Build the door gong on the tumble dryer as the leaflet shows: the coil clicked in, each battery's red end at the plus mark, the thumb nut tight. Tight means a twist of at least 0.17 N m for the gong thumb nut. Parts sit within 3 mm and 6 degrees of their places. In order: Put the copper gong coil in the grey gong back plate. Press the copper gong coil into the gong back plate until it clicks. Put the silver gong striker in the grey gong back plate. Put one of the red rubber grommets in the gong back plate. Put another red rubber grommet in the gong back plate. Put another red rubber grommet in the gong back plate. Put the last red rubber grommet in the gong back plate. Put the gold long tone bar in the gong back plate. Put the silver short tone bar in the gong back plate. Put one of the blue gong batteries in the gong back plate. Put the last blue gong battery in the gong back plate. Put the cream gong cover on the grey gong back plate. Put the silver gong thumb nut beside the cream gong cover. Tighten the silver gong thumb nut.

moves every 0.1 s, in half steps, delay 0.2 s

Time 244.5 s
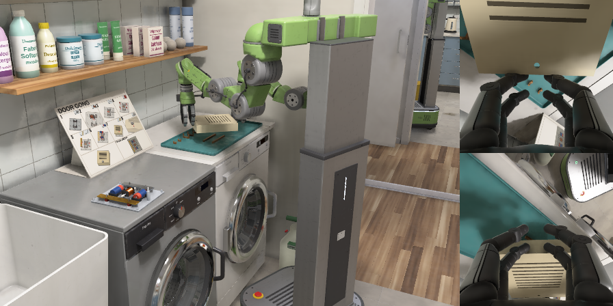C520 R508655808487599496526500403024t518480647i518520646m482520646r482480647e574619764 L449654791502600501526500404024t518519647i518479646m482480646r482520646e492601727

Lt501501500 B499510515
Li500502500 B499510516
Rm500501501 B499510515
Lt501501500 B499510515
B499510514
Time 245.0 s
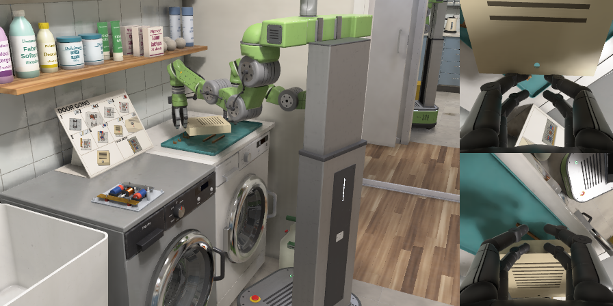C520 R500655801487599496530500405024t518480647i518520646m482520646r482480647e566619760 L442654781502600501531500405024t518520647i518480646m482480646r482520646e487601719

Rr500497500 B499509513
Rm500501500 B499507512
R496496496 B500506510
B500505507
B500504505
